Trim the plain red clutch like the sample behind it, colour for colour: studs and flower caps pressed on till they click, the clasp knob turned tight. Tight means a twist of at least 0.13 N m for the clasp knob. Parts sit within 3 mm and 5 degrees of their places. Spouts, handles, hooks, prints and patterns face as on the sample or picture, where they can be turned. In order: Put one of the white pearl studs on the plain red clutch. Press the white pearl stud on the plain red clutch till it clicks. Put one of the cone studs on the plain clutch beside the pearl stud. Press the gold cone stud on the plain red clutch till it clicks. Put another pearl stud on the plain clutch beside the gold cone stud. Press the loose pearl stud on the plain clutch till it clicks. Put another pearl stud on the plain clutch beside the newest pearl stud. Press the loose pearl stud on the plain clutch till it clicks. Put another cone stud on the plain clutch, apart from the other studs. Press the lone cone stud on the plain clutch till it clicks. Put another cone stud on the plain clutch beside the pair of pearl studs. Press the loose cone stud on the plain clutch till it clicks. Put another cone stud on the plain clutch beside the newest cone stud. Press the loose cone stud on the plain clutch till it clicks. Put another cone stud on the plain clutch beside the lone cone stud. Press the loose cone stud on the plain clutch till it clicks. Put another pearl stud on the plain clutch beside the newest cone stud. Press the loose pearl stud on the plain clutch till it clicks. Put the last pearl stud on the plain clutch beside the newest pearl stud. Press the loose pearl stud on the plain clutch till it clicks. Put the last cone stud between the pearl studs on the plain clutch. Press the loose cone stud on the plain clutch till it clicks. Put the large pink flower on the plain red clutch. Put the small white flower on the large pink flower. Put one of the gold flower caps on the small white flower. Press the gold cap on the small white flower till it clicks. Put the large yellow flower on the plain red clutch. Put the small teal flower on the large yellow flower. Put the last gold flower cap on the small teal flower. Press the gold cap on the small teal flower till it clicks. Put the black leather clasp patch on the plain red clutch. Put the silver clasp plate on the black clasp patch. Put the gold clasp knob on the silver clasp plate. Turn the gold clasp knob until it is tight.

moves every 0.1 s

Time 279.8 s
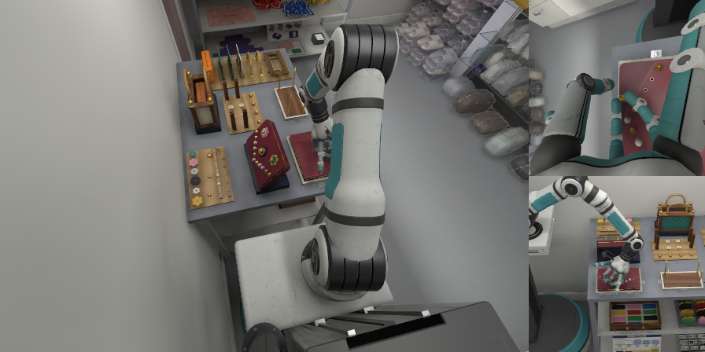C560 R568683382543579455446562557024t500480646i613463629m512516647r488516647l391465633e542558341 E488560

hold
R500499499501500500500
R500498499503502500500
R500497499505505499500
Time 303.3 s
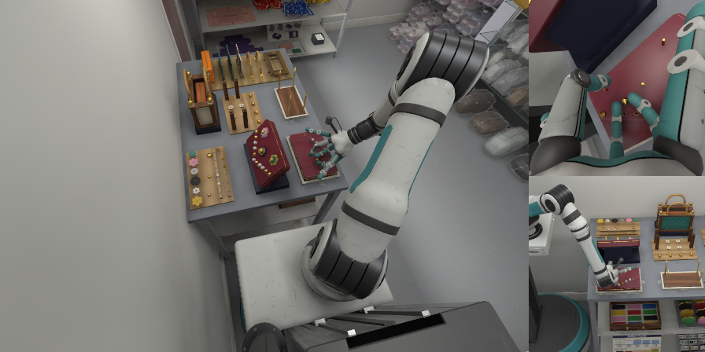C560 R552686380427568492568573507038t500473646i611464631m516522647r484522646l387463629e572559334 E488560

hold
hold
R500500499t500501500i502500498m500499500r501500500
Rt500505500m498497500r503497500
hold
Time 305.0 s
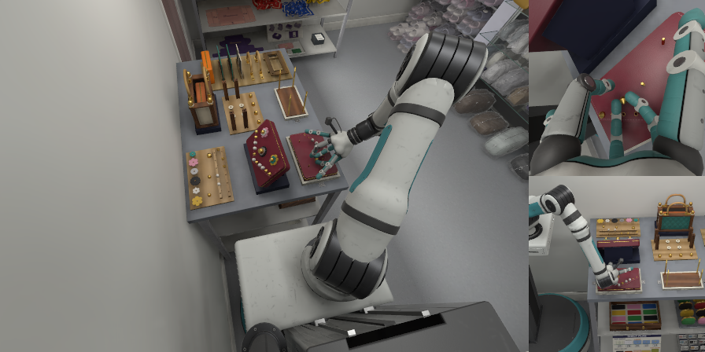C560 R552687380427568492568573507025t500481646i607466635m513517646r487517646l394466635e572559335 E488560

Ri501499499
Ri498501501
Ri499500500
Ri499500501
Ri500500501
R500496499
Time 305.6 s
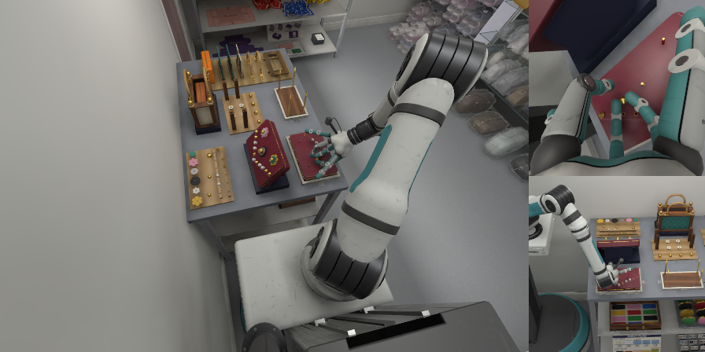C560 R552687380427568492568573507025t500481646i607465634m513517646r487516646l395466635e572559335 E488560

R500493499i501500499
R500492499
R500492499
R500493499i499500501
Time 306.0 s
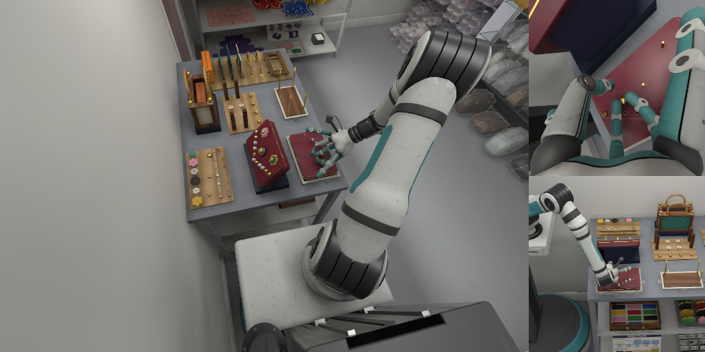C560 R552684380427568492568573507025t500481646i608465634m513517646r487516646l395466635e572557333 E488560

R499494499i498501502
Ri498501501
Ri501500499
Ri501500499
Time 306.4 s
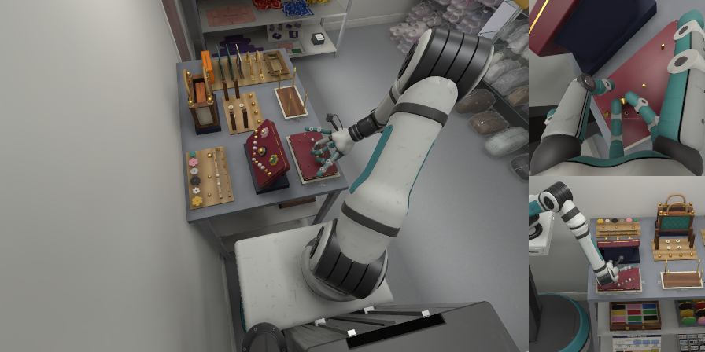C560 R551683380427568492568573507025t500481646i606466635m513517646r487516646l395466635e571557333 E488560

Ri499500500
Ri499500501
R500497499
R500495499
R500494499
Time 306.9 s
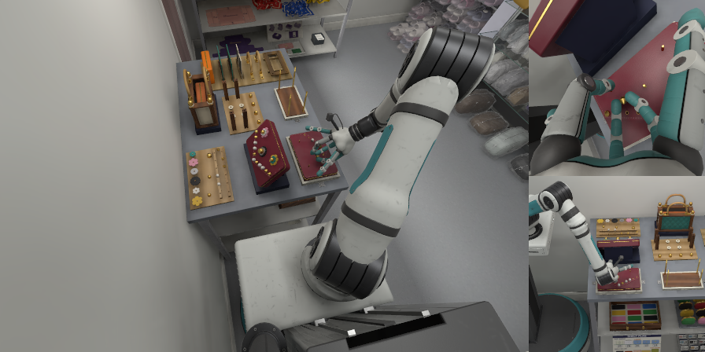C560 R551682380427568492568573507025t500481646i606465635m513517646r487516646l395466635e571556332 E488560

R500493499501500500500i501500499
R500492499503498499500
R500492500505496497500i501500499
R499493503508492495500i499500501
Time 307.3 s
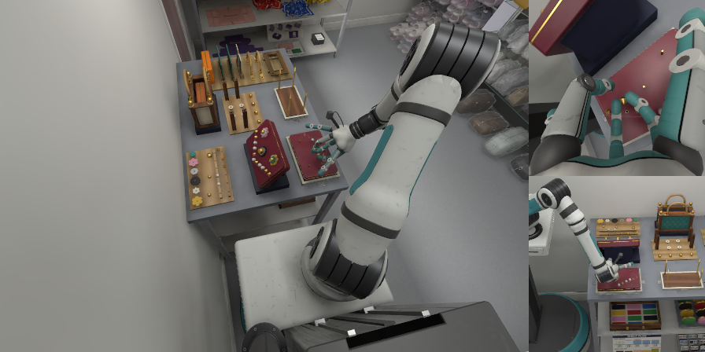C560 R552679381429571493569571513025t500481646i607465634m513517646r487516646l395466635e570554331 E488560

R498494506510490494500
R498495508511488493500
R499496508512488493500i501500499
R498497508512487493500i502499498
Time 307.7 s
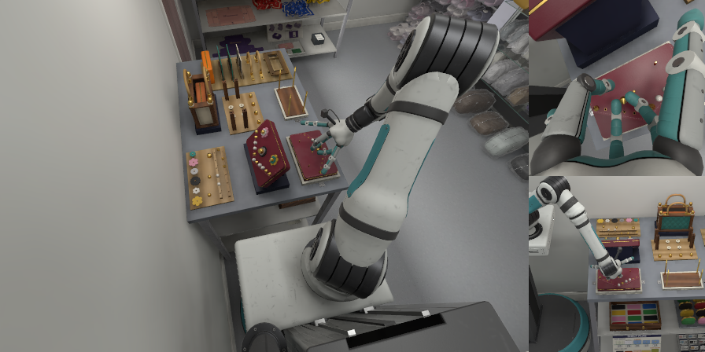C560 R551678385438578494571559537025t500481646i606465635m513517646r487516646l395466635e566550329 E488560

R498498508511487492500
R498498509510487492500i499500500
R499498509510486492500
R499499509509486493500i498501501
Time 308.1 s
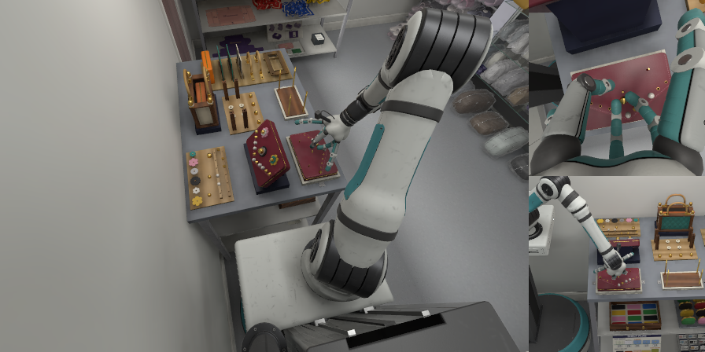C560 R551678389449586495567544560025t500481646i605465635m513517646r487516646l395466635e561548328 E488560

R498499509509486493500
R498499508509486492500
R499499508509485492500
R499500508508485492500
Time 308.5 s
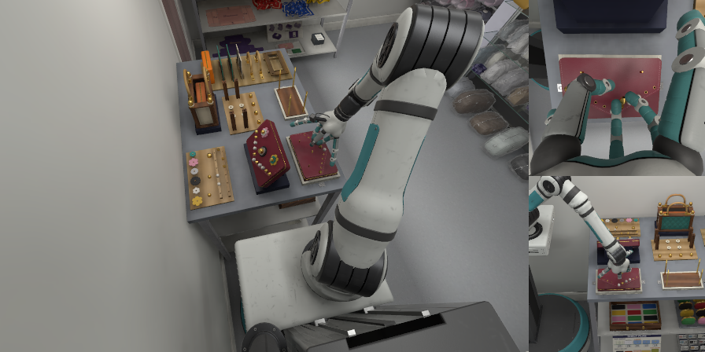C560 R551678393459591496556528578025t500481646i605466635m513517646r487516646l395466635e558546328 E488560

R498501509507485492500
R498501509506485492500
R498501509506485492500
R499501508506484493500
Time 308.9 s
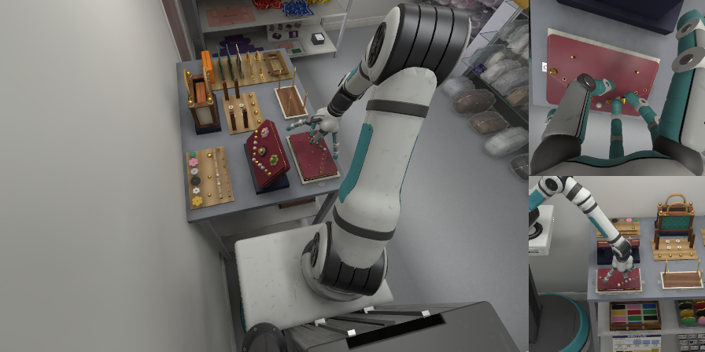C560 R550679397471596497539515591025t500481646i605466635m513517646r487516646l395466635e554546328 E488560

R499501508506484493500
R498501508505484492500
R498501508504484491500
R498502508504484492500
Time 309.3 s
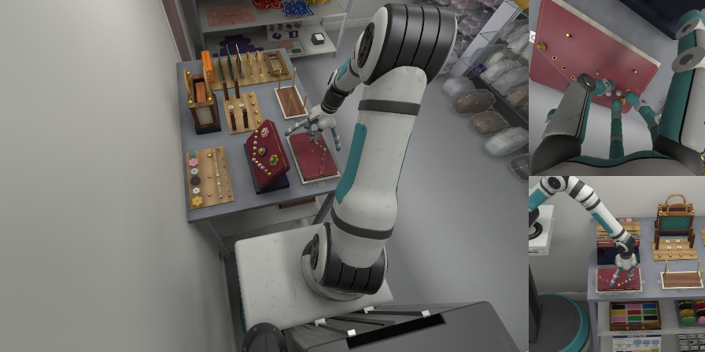C560 R550680401483599498517505598025t500481646i605466635m513517646r487516646l395466635e550547329 E488560

R499503508504484492500
R499504507503484492500
R499503507502485492500
R499503506502486493500
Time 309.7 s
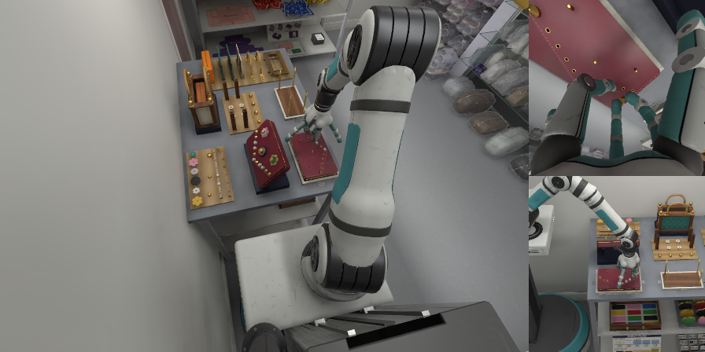C560 R549681404495600499494500600025t500481646i605466635m513517646r487516646l395466635e547548331 E488560

R499503504501489494500
R500503502501493496500
R500503501500496498500
hold
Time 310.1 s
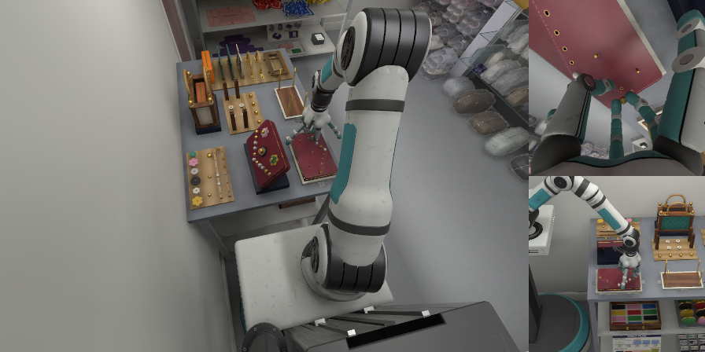C560 R549683406500600500484501599025t500481646i605466635m513517646r487516646l395466635e545549333 E488560

R500501499
R501500499501500500500
hold
hold
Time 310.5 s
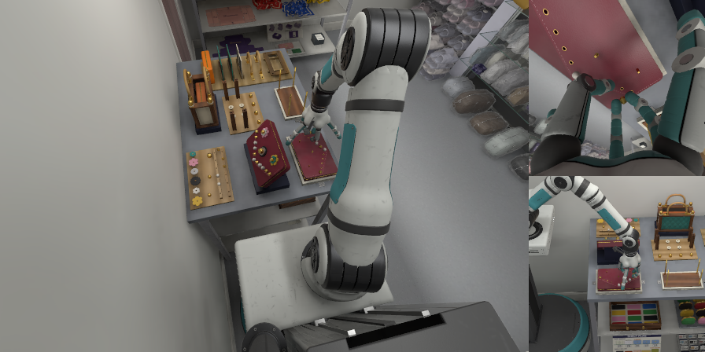C560 R549683406500600500484500599025t500481646i605466635m513517646r487516646l395466635e545549333 E488560

hold
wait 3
R500505499
R500510499
R501511499
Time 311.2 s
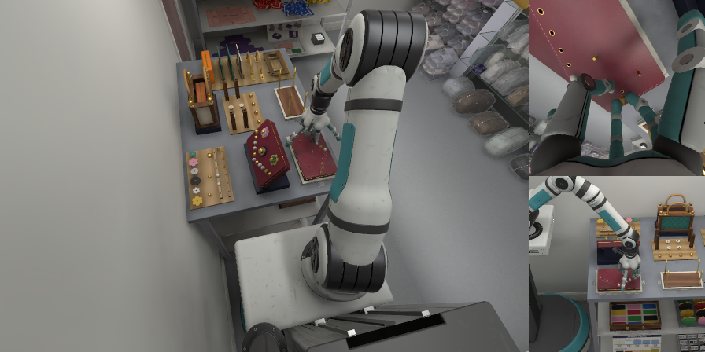C560 R549686405500600500484500599025t500481646i605466635m513517646r487516646l395466635e545550334 E488560

R501509499
R501506499
R500503499
R500501499
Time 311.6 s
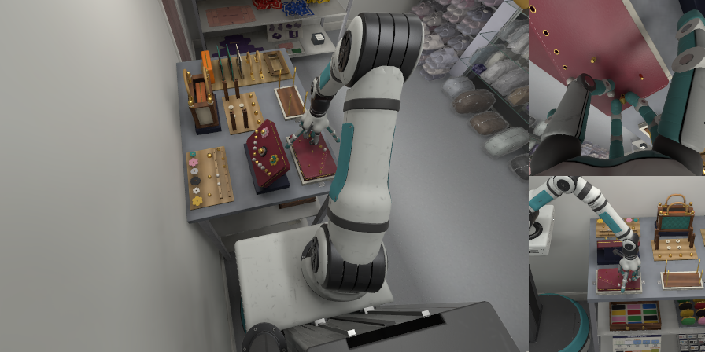C560 R549689405500600500484500599025t500481646i605466635m513517646r487516646l395466635e545552335 E488560

hold
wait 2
R501500499
R501501500
R501502500
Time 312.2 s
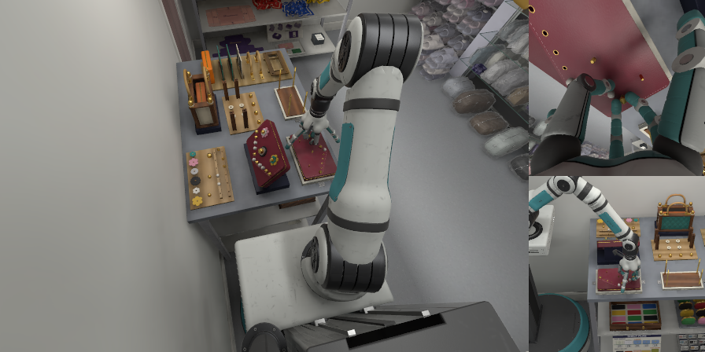C560 R550690406500600500484500599025t500481646i605466635m513517646r487516646l395466635e545552336 E488560

R501502499
hold
hold
hold
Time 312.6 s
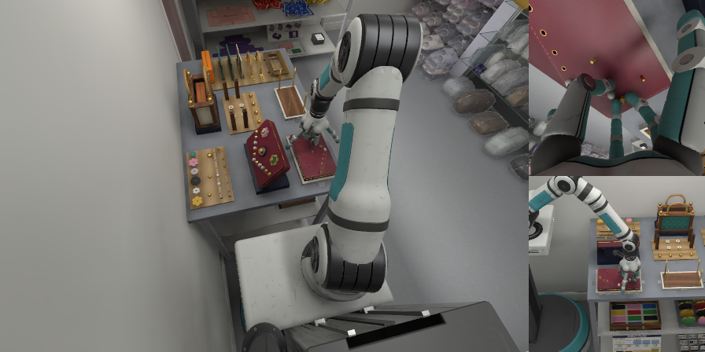C560 R550690405500600500484500599025t500481646i605466635m513517646r487516646l395466635e545553336 E488560

R500500499
hold
R500500498
hold
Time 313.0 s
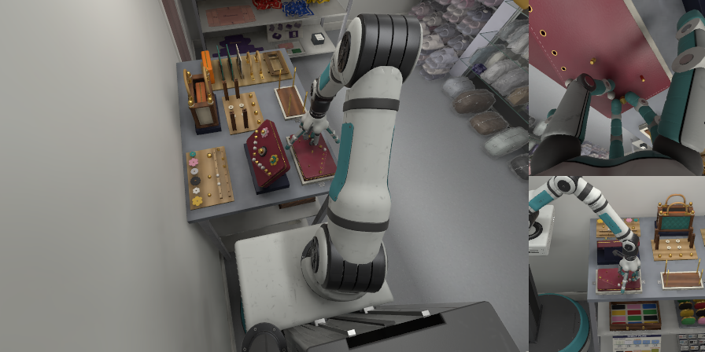C560 R550690405500600500484500599025t500481646i605466635m513517646r487516646l395466635e545553336 E488560

R500500497t500499500i502499499r501500500l498499498
Rt500497500i504499497m500501500r500501500l495498496
R501500497t500496501i506498495m500502501r500502501l493498494
Rt500496501i506498495r499503501
